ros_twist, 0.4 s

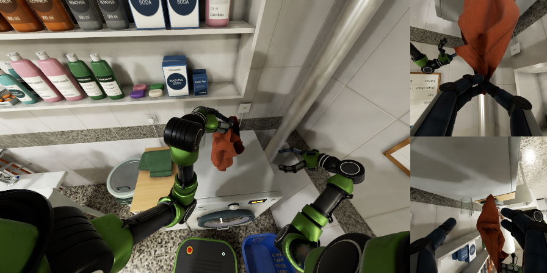R 515 -347 1088, 20 84 -50, -97 23 1, 80, tips 0 -49 146, 12 48 147, -12 48 147. L 501 -52 1325, 48 -72 -50, 86 50 10, 0, tips 0 13 143, 12 0 145, -12 0 145. Base. Head 5 48. Camera 115 2 1674, 66 6 -75, 9 -100 0

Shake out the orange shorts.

right_twist: {linear: {x: 0.000, y: 0.001, z: 0.000}, angular: {x: 0.00, y: 0.00, z: 0.00}}
right_gripper: {position: 0.080}
right_thumb: {thumb_x: 0.000, thumb_y: 0.000, thumb_z: 0.000}
right_index: {index_x: 0.000, index_y: 0.000, index_z: 0.000}
right_middle: {middle_x: 0.000, middle_y: 0.000, middle_z: 0.000}
left_twist: {linear: {x: 0.000, y: 0.001, z: 0.076}, angular: {x: 0.00, y: 0.00, z: 0.00}}
left_gripper: {position: 0.000}
left_thumb: {thumb_x: 0.000, thumb_y: 0.000, thumb_z: 0.000}
left_index: {index_x: 0.000, index_y: 0.000, index_z: 0.000}
left_middle: {middle_x: 0.000, middle_y: 0.000, middle_z: 0.000}
cmd_vel: {linear: {x: 0.000, y: 0.000}, angular: {z: 0.000}}
head: {pan: 0.00, tilt: 0.00}
